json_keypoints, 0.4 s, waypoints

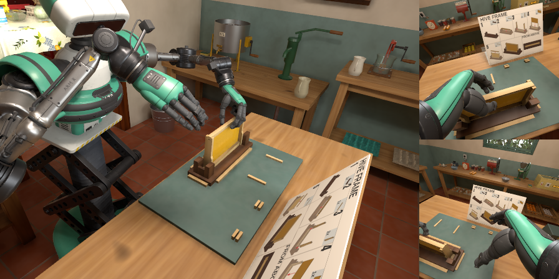R 488 -150 333, 20 46 -87, 96 -25 9, 96, tips 15 -12 123, 21 106 124, 4 106 125, -13 107 122, -28 104 102. L 534 133 171, -9 -45 -89, -98 17 1, 26, tips 15 -26 125, 24 -68 126, 7 -67 125, -10 -41 60, -21 -40 55. Base. Camera 729 -674 629, -26 80 -54, 93 35 7
{"right": {"points": [464.5, -204.8, 436.5, 432.2, -135.1, 327.6, 544.1, -164.2, 337.5], "thumb": [15.0, -12.1, 123.1], "index": [21.1, 105.7, 124.2], "middle": [4.0, 106.3, 125.3], "ring": [-12.5, 106.7, 121.6], "little": [-28.2, 104.4, 102.2]}, "left": {"points": [544.8, 186.2, 278.2, 511.4, 136.7, 171.5, 557.2, 128.7, 171.1], "thumb": [14.5, -26.0, 124.8], "index": [23.8, -67.6, 126.0], "middle": [6.5, -67.4, 125.4], "ring": [-9.8, -41.4, 60.1], "little": [-21.4, -39.6, 54.7]}, "base": [0.0, 0.0, 0.000]}

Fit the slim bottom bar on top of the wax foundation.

{"right": {"points": [463.5, -206.4, 435.5, 432.8, -135.4, 327.0, 544.3, -165.7, 337.6], "thumb": [14.9, -12.0, 123.1]}, "left": {"points": [543.7, 186.5, 303.2, 498.7, 139.0, 196.6, 568.4, 126.7, 196.1], "thumb": [14.6, -11.1, 124.8], "index": [23.7, -81.9, 126.0], "middle": [6.5, -82.3, 125.4], "ring": [-9.8, -40.7, 65.0], "little": [-20.4, -38.6, 57.7]}}
